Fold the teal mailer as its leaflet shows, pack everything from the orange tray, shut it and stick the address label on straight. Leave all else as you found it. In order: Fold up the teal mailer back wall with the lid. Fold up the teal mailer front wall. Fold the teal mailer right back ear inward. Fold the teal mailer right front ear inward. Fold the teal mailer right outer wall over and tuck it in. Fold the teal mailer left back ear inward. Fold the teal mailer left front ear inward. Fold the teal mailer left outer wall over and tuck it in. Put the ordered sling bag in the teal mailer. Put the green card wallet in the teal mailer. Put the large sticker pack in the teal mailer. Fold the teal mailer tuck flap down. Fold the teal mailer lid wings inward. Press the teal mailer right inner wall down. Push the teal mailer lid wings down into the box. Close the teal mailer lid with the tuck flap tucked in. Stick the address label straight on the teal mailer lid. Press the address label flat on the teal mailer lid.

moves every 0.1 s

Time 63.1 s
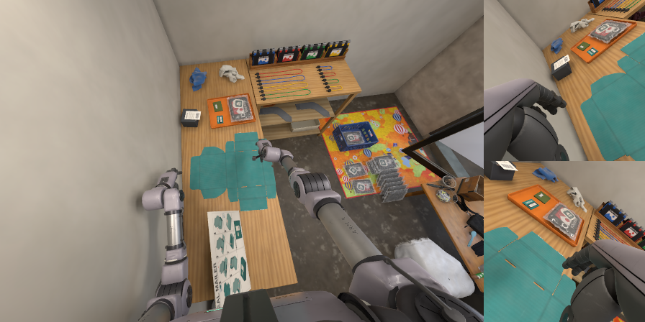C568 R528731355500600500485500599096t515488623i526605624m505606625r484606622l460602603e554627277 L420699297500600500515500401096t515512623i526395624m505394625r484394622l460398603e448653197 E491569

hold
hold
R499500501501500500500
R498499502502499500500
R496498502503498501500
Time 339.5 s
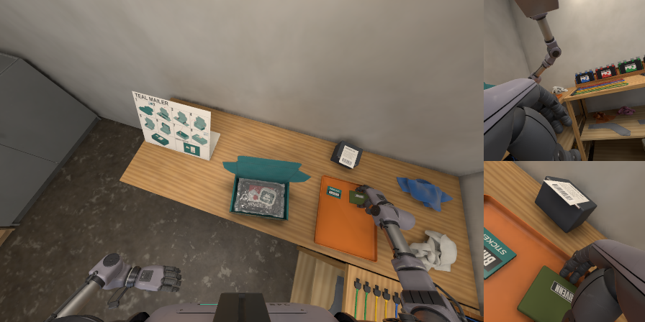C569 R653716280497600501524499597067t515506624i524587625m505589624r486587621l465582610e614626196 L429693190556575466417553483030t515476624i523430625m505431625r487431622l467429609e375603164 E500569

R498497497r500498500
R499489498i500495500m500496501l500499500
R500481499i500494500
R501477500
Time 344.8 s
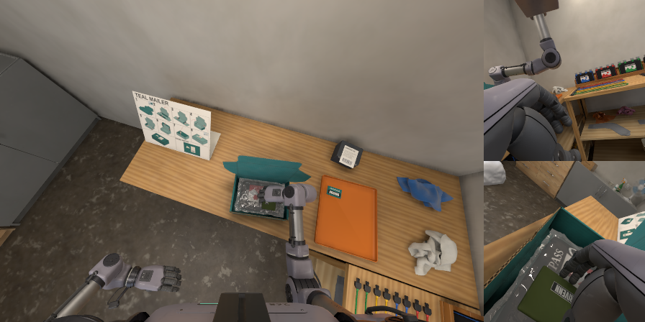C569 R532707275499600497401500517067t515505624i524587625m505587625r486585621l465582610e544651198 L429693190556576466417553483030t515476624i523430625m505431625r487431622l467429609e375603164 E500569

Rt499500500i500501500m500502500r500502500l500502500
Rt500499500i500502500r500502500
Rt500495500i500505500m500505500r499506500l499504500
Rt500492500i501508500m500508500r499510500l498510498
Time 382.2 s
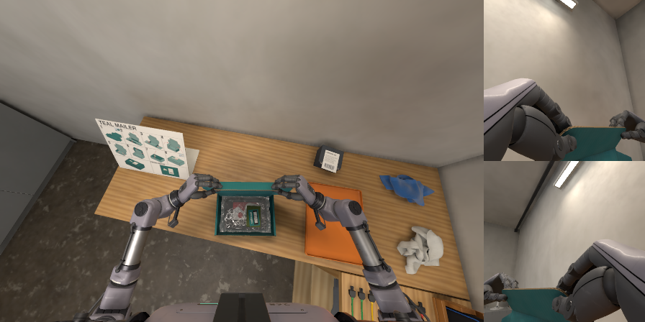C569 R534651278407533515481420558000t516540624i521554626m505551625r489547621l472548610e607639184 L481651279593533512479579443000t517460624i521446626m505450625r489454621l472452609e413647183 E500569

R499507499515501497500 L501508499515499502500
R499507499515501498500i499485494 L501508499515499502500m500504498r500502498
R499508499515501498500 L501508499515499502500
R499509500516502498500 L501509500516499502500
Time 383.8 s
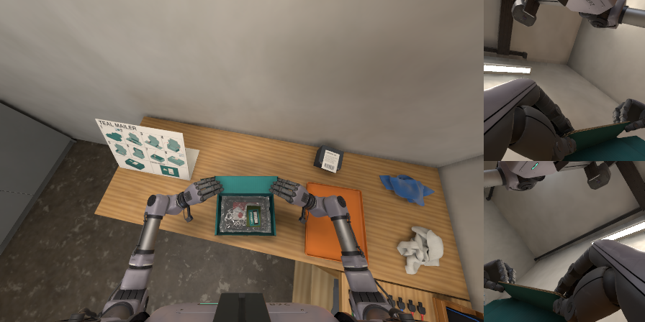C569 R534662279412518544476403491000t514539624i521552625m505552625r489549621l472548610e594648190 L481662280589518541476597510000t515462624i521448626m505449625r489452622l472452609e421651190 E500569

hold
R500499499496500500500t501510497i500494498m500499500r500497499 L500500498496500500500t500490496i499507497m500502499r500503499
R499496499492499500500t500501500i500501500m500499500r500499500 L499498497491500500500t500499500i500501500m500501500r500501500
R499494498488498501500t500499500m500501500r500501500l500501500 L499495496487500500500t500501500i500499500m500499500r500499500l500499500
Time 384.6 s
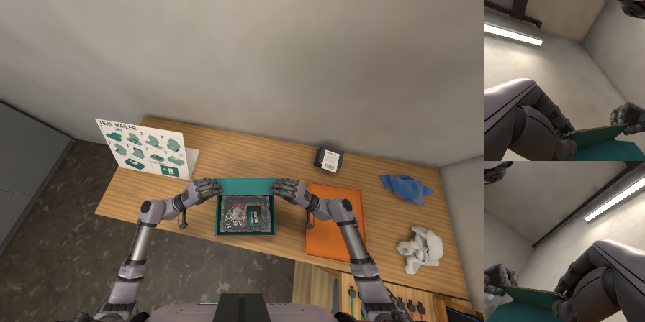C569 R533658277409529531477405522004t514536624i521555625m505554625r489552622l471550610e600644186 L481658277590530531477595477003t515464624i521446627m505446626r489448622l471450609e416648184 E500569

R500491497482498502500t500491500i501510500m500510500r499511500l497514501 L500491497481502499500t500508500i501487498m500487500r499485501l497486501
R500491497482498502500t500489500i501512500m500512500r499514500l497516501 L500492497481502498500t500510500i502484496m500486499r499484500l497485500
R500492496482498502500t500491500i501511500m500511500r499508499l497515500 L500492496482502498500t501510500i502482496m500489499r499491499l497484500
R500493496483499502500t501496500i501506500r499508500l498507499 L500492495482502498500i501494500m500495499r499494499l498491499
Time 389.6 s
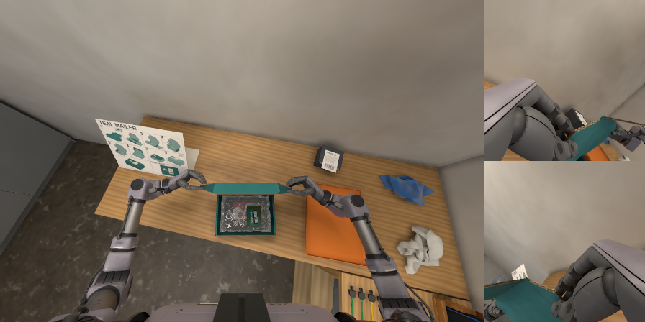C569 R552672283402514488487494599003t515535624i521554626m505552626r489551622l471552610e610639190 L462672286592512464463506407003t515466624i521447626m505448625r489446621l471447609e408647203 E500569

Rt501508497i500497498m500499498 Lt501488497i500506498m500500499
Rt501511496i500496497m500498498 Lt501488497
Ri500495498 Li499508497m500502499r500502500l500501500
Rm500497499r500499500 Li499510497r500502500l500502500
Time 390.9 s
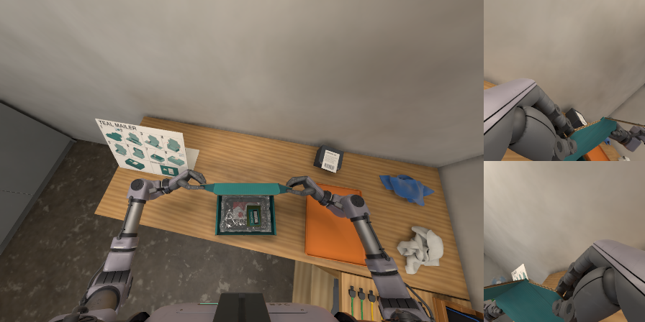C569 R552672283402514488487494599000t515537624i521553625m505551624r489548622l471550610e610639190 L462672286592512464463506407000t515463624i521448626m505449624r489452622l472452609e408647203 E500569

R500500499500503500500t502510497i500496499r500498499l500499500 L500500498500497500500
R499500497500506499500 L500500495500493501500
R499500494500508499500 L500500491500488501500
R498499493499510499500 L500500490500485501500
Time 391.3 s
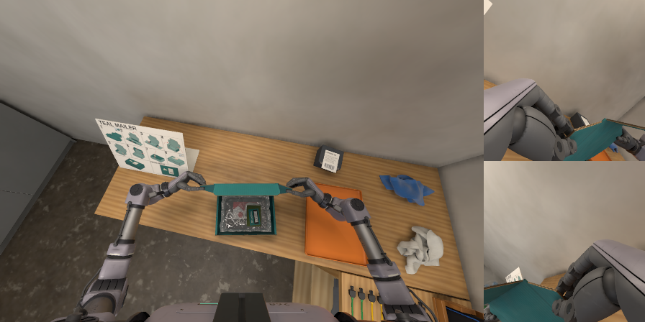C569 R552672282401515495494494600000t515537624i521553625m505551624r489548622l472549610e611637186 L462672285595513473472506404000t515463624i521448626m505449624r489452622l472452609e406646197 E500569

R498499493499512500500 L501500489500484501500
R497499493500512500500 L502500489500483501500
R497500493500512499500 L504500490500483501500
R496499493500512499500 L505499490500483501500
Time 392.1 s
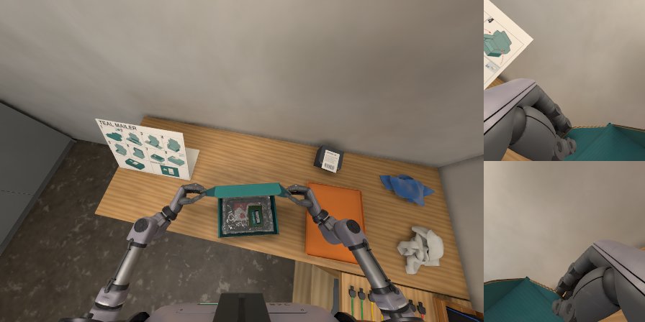C569 R550672278406518529528494596000t516537624i521553625m505551624r489548621l472549610e609632170 L463672278596517522521506403000t515463624i521449626m505449624r489452622l472452609e408639169 E500569

R493499492 L511499489500489500500
R491499491499501500500 L513499488499493501500
R488499491 L514499490
R487499491 L512499492
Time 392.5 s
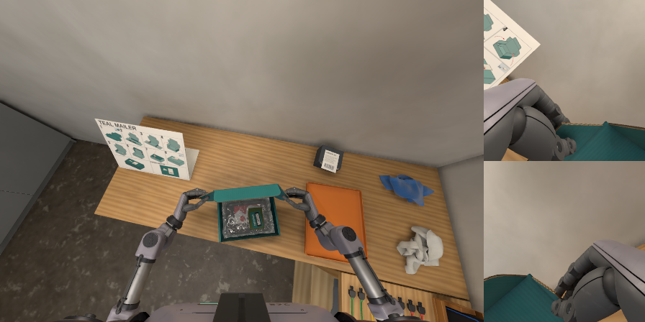C569 R548672275407519533532495594002t516536624i521554625m505552625r489547621l472549610e605632165 L467672274592519533533505406000t515463624i521449625m505449624r489452622l472452609e418638159 E500569

R491499494 L509499496
hold
Lt503490497r500504498
hold
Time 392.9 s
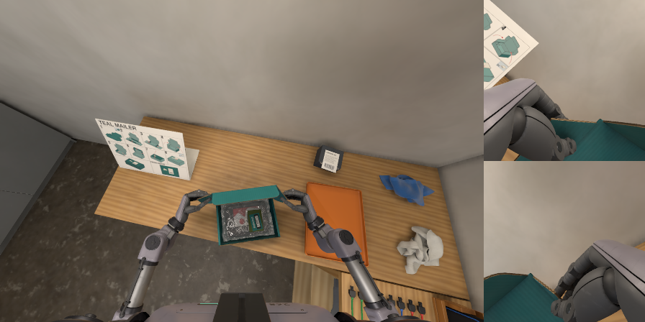C569 R546672274408519533533495594002t516536624i521554625m505553625r489547621l472549610e603632163 L468672273592519533533506406000t515463624i521449625m505449624r489452622l472452609e421638158 E500569

R497499500t500508498i500496499m500497500r500499500 L503500501t502493498i500505498r500503499
R500499502t500503499i500499499m500499500r500499500 L500500503t500497499i500502499r500501500
R504500504t500499500i500501500m500500499r500501500 L496500505t499500500i500499500m500499500r500499500
R506500507m500501500l500501500 L494500507t500501500l500499500
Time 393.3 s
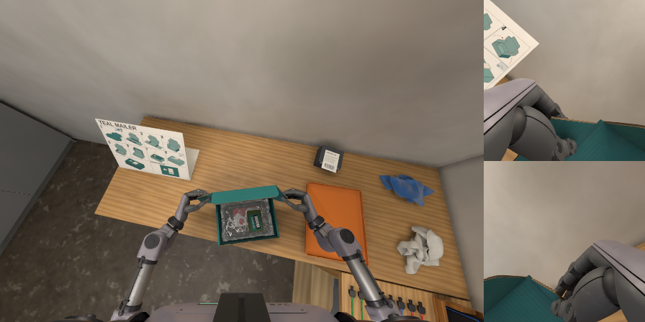C569 R547672275407518533532495595002t516536624i521554625m505552624r489547622l472549610e605632165 L467672274593519533532506406001t514464624i521448625m505449624r489451623l472451609e419639159 E500569

R507500508501498500500t500498500i500501500m500502500r500502500l500502500 L493500508i500499500m500499500r500499500l500498500
R507501508501495501500i500501500m500502500 L493501509501503499500t500500499i500499500m500498500r500499500l500498500
R507501509501492501500t500497500i500503500m500504500r500503500l499504500 L494502509501508499500t500502499i500497500m500496500r500497500l499497500
R506500509500489501500t500494500i501508500m500508500r499507500l498508500 L493501509500511499500t500506500i501492500m500492501r499493500l498491501
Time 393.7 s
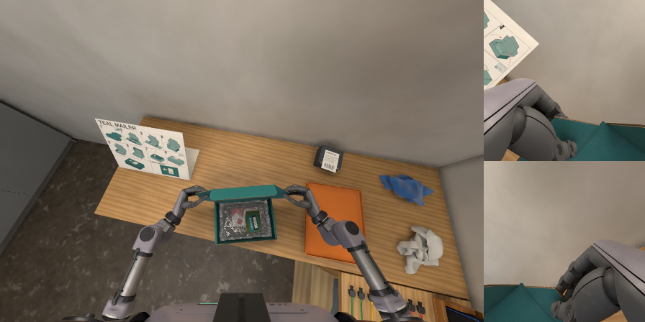C569 R550672278405517526526494596007t516534624i521556625m505555624r489550622l471551610e609632171 L465672277595517528527506404005t514466624i521447625m505446624r489449622l471449609e412639165 E500569

R508500506500488501500t499496500m500508501r499510500l497512501 L491500506500512499500t500508500i501490500m500491501r499492499l498489500
R512501500500492501500r499508499l499506500 L488499500500509499500t501506500r499488500
R515500495500495501500r499508500l499505499 L485500494500505500500t501502500r499492500l499495499
R517501492499496501500m500501500l499504499 L483501492500503499500t500499500l499496500
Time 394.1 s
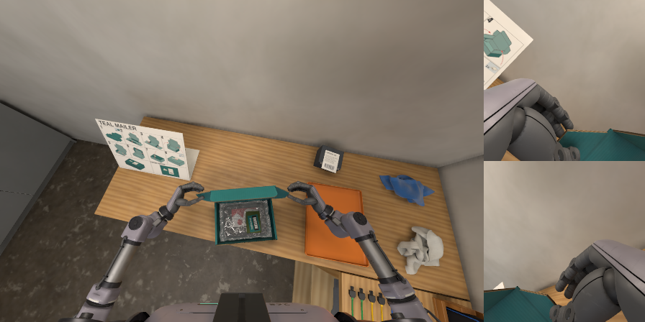C569 R555672278402516514513494599018t515530624i522563625m505563625r488561621l469561609e616630178 L460672277598516515514506401022t515474624i522437625m505437625r488437622l469438609e400636173 E500569

R516501494499496501500 L484501494499504498500t500497500
R510503499498494504500 L490503499497507496500t500497500l500499500
R504506504495490507500 L496506503495510494500t500497500
R501508507494488508500 L499508506494512492500
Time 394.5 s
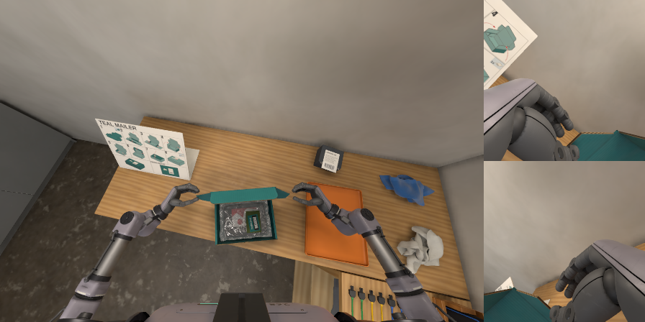C569 R559673277401510503503499600018t515530624i522563625m505563625r488564621l468565609e618630182 L455673276599511505505501400019t515471624i522437625m505437625r488436622l468436609e395634178 E500569

R500509507494488508500 L499508507494512491500
R500507505495490506500 L499507506495510493500
R501505503496493504500 L500505504496507496500
R501503502498496502500 L500503502498504498500
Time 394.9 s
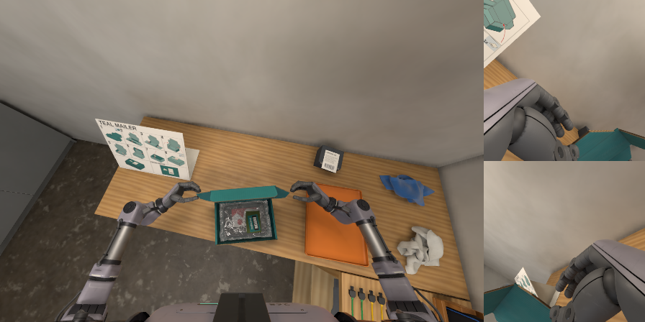C569 R560676278401500488488506599018t515530624i522563625m505563625r488564621l468565609e612637189 L455676278599500490490494401018t515470624i522437625m505437625r488436622l468436609e400640186 E500569

hold
R500500500500500500500
hold
R501500499t500498500i500502500m500502500r500502500l500502500 L499500500t499501500i500498500m500497500r500498500l500498500
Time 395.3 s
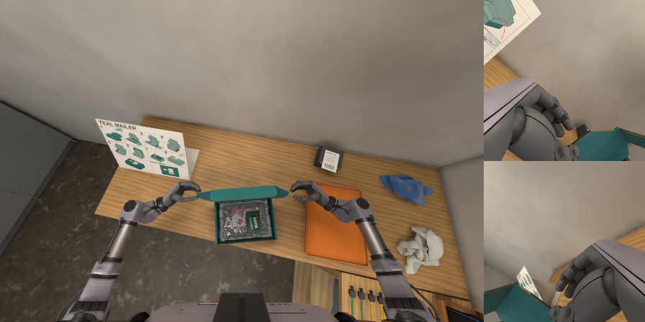C569 R560676279401499487487506599018t515530624i522563625m505563625r488564621l468565609e612637190 L455676278599499488488494401018t515470624i522437625m505437625r488436622l468436609e400640187 E500569

R505500495502499499500t500495500i501506500m500506500r499506500l499505500 L491500499t499505500i501495500m500494500r500495500l499494500
R510500490504497497500t500492500i501509500m500509500r499508500l498508500 L483500500500501500500t500506500i501495500m500494500r500495500
R507500485507494495500 L486497508502505502500t500504500
R502501482510492492500 L493495518505510504500
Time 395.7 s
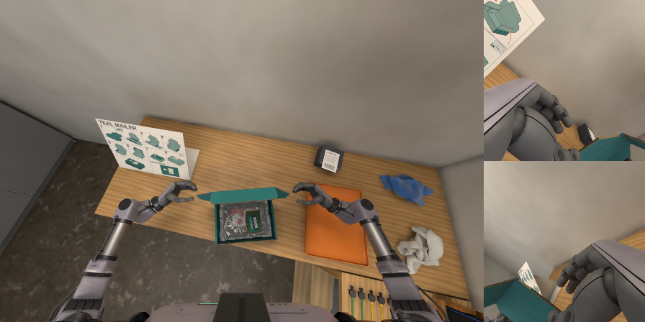C569 R562676274402504483483501598034t515523624i523572625m505572625r487571621l467572609e615635189 L450676279599501485485494401029t515475624i522431625m505431625r487431622l467430609e397639190 E500569

R499502481512490491500 L498493525506514505500
R497503481513489490500 L500493526506515505500
R496503483513489490500 L501493522505512504500
R495503484513489490500 L501495515503509503500
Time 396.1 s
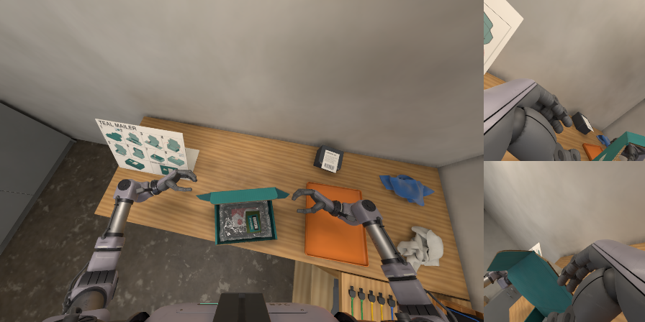C569 R561678266407523470467487593036t515522624i523573625m505573625r487572621l466573609e617632188 L449673288594509467466501406030t515476624i522431625m505431625r487431622l467430609e401643205 E500569

R495504484513489490500 L500498507502505502500
R494505485513489490500
R493506486513489490500
R493506488512489491500
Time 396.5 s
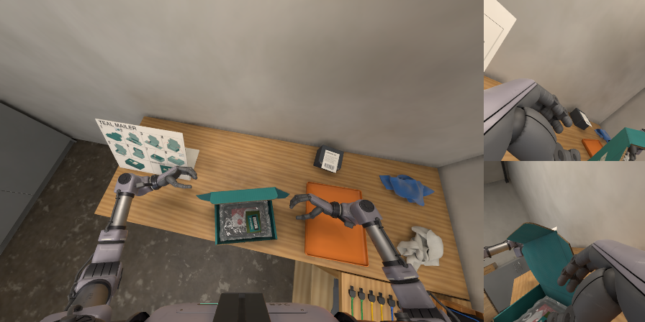C569 R559681259418543463450475583036t515522624i523573625m505573625r487572621l466573609e618631187 L449673290592511463462502407030t515476624i522431625m505431625r487431622l467430609e402643209 E500569

R492506489512489491500
R492506490513489491500
R491507490513489490500
R491507490513489490500
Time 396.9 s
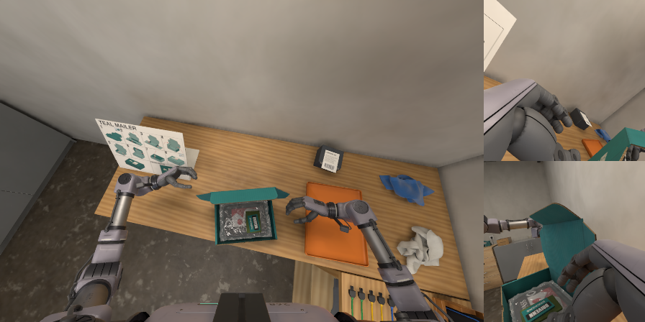C569 R556685254432561460433469568036t515522624i523573625m505573625r487572621l466573609e615633185 L449673290592511463462502407030t515476624i522431625m505431625r487431622l467430609e402643209 E500569

R490507491513489491500
R490508492512489491500
R489509493512489490500
R489509493513489490500
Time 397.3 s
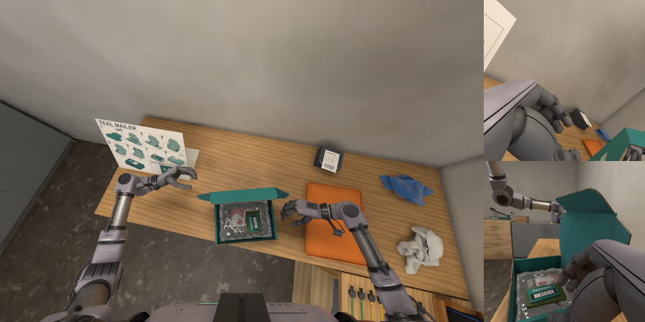C569 R553689251448577463419469549036t515522624i523573625m505573625r487572621l466573609e609638182 L449673290592511463462502407030t515476624i522431625m505431625r487431622l467430609e402643209 E500569

R489508493513489491500
R489509493513489491500
R488509494512489491500
R489509494512489491500
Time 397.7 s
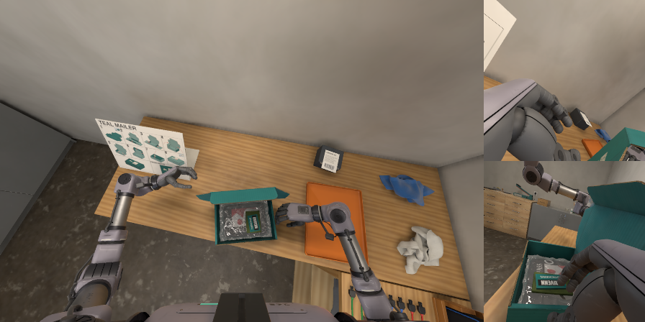C569 R549693248463588471409472532036t515522624i523573625m505573625r487572621l466573609e597644178 L449673290592511463462502407030t515476624i522431625m505431625r487431622l467430609e402643209 E500569

R489510494513489490500
R489510493512488490500
R488510493512488491500 L500500500
R489509494512489491500
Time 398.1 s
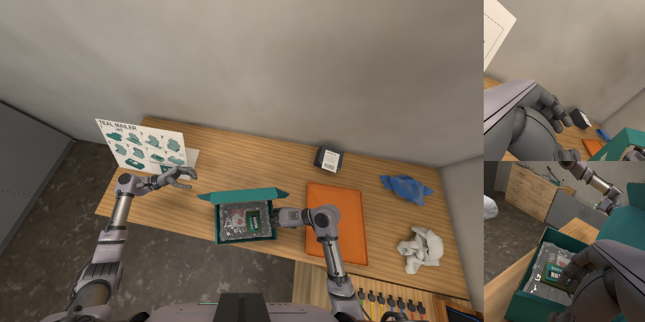C569 R544698246482597485402483508036t515522624i523573625m505573625r487572621l466573609e577649174 L449673290592511463462502407030t515476624i522431625m505431625r487431622l467430609e402643209 E500569

R490510494512489491500
R491510494511490491500
R494514496507493494500
R498518497
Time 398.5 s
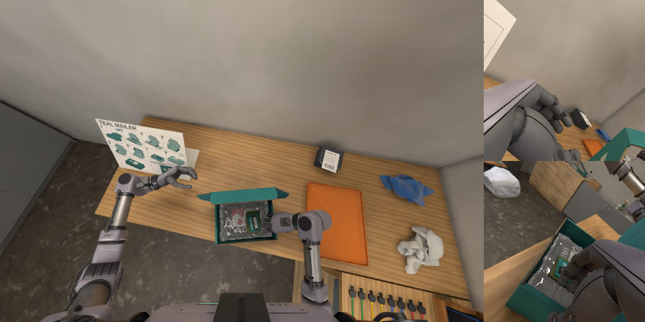C569 R541703244494600499400494493036t515522624i523573625m505573625r487572621l466573609e557650171 L449673290592511463462502407030t515476624i522431625m505431625r487431622l467430609e402643209 E500569

R501520500501499499500
R500519500
R499511500
R500504500
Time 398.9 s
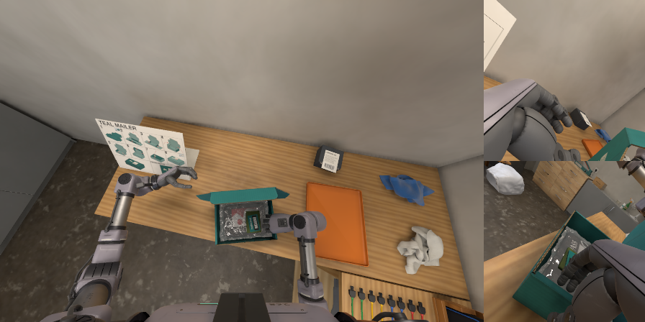C569 R541710244495600500400495492036t515522624i523573625m505573625r487572621l466573609e556651172 L449673290592511463462502407030t515476624i522431625m505431625r487431622l467430609e402643209 E500569

hold
hold
Rt500502500i500499500m500498500r500499500l500498500
Rt500505500i500496500m500495500r500495500l501495500
Rl501495500
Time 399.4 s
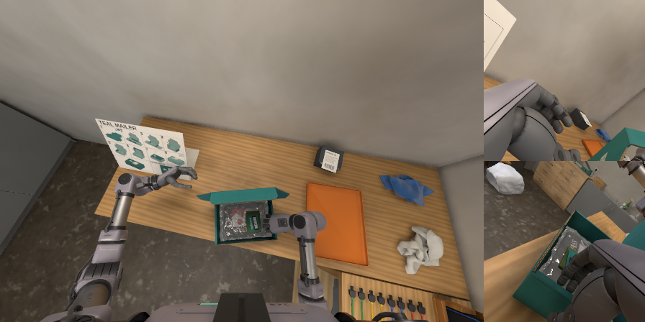C569 R541710244495600500400495492034t515523624i523572625m505572625r487571621l467572609e556651172 L449673290592511463462502407030t515476624i522431625m505431625r487431622l467430609e402643209 E500569

Rt500504500i500496500m500495500r500495500l501495500
Rt500504500i500496500m500495500r500495500l501496500
Ri500496500m500495500r500495500l501496500
Rt500503500i500496500m500495500r500495500l501496500
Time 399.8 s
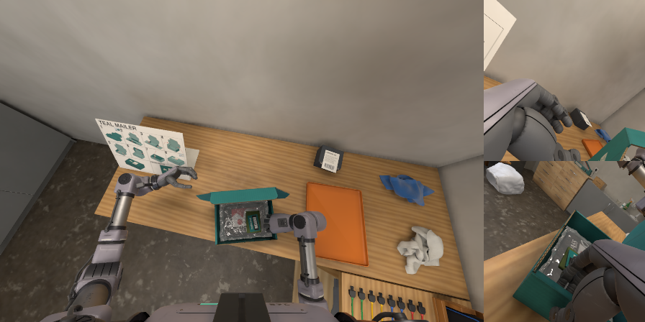C569 R541710244495600500400495492022t515528624i522566625m505565625r488564622l468566609e556651172 L449673290592511463462502407030t515476624i522431625m505431625r487431622l467430609e402643209 E500569

Rt500504500i500496500m500495500r500495500l501496500
Ri500496500m500495500r500495500l501496500
Rt500504500i500496500m500495500r500495500l501496500
Rt500504500i500495500m500495500r500495500l501496500
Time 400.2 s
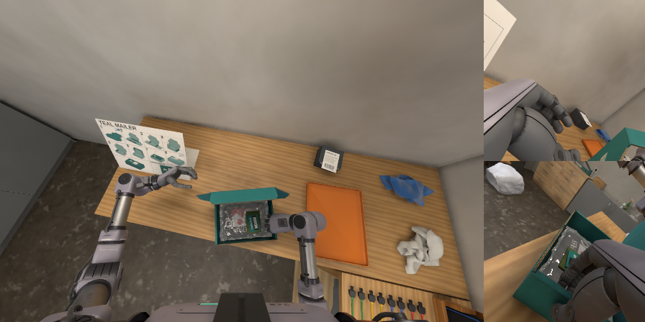C569 R541710244495600500400495492012t515533624i522561625m505558625r488557622l469560609e556651172 L449673290592511463462502407030t515476624i522431625m505431625r487431622l467430609e402643209 E500569

Rt500504500i500495500m500495500r500495500l501496500
Rt500499500i500495500m500499500r500499500l501496500
Ri500495500l501496500
Ri500495500l501496500
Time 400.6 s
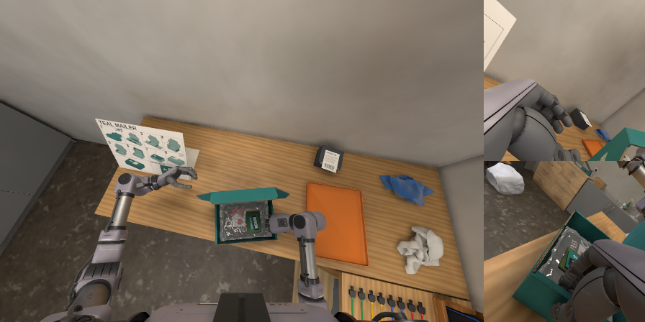C569 R541710244495600500400495492008t515532625i521555626m505556626r488556622l470555609e556651172 L449673290592511463462502407030t515476624i522431625m505431625r487431622l467430609e402643209 E500569

Rt500508498i500498499m500497499r500498499l500499500
Rt502519494i500494497m500494498r500497499l500499500
Rt503528489i499489494m500493496r500497499l500498499
Rt504529488i499487494m500492496r500496499l500497499
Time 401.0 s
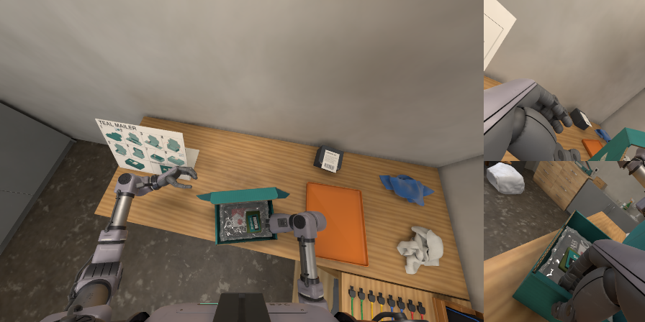C569 R541710244495600500400495492005t515534624i521554625m505554625r489555622l470554610e556651172 L449673290592511463462502407030t515476624i522431625m505431625r487431622l467430609e402643209 E500569

Rl500497499
Rr500496498l500498499
Rl500498499
Rl500498500
Rl499499500
hold
Rl500497499
hold
Rl499498499
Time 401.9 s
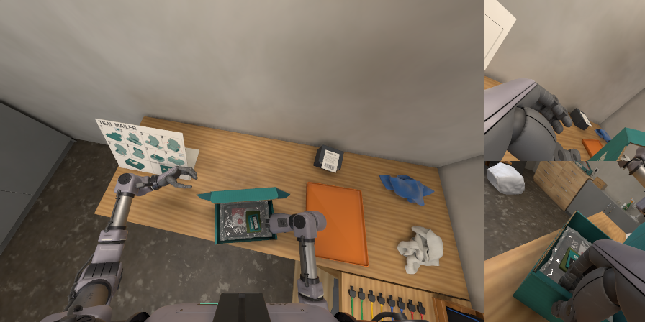C569 R541710244495600500400495492004t515535624i521554625m505554625r489554621l470554609e556651172 L449673290592511463462502407030t515476624i522431625m505431625r487431622l467430609e402643209 E500569

R500500501
R500500505500502500500
R500500510500504500500l499499500
R500500513500505500500
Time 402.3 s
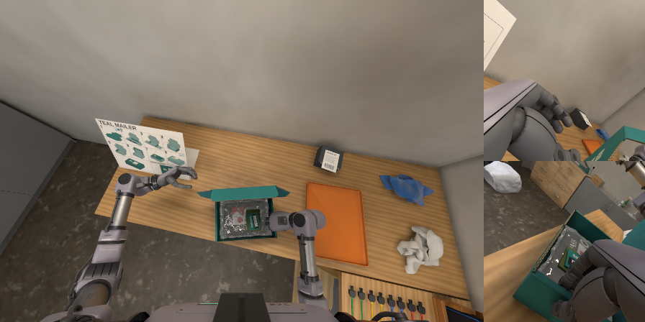C569 R541710246495600500400495495004t515535624i521554625m505554625r489555621l470555609e556651173 L449673290592511463462502407030t515476624i522431625m505431625r487431622l467430609e402643209 E500569

R500500513500505500500
R500500512500505500500l499497499
R500501511500504500500l499497499
R500501508500503500500l499498499
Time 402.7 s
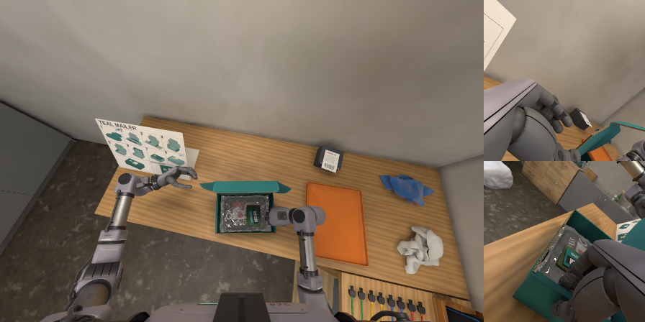C569 R541710251495600500400495500004t515535624i521554625m505554625r489555621l470555609e557652176 L449673290592511463462502407030t515476624i522431625m505431625r487431622l467430609e402643209 E500569

Rl499498500
Rl499499500
Rl499499500
Rl499498499 L501500500
R501502499l499498499 L509499500503501500500
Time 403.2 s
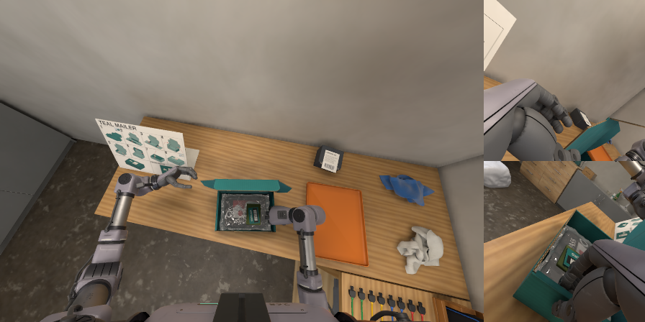C569 R541710252495600500400495501004t515535624i521554625m505554625r489555621l470555609e557652177 L450673290592511463462502407030t515476624i522431625m505431625r487431622l467430609e402643209 E500569

R501503499l499498500 L518499499505501500500
Rl499499500 L523499498505501500500
R500503499t504527489l499499500 L523500498
Rl499498499 L520500500
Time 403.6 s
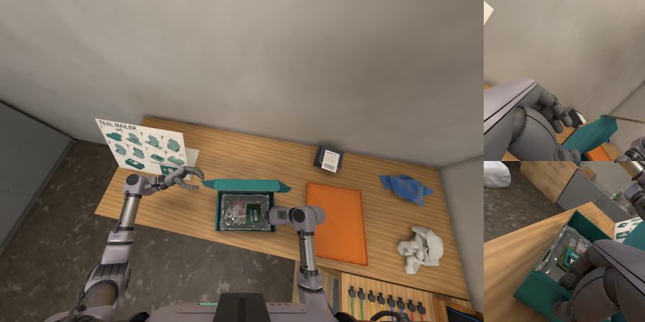C569 R541711252495600500400495501004t515535624i521554625m505554625r489555621l470555609e557652177 L458672289592514462461508408030t515476624i522431625m505431625r487431622l467430609e407647208 E500569

Rl499498499 L517500499
Rl499499500 L509500499
Rl498500500
Rl499499500 L500500500
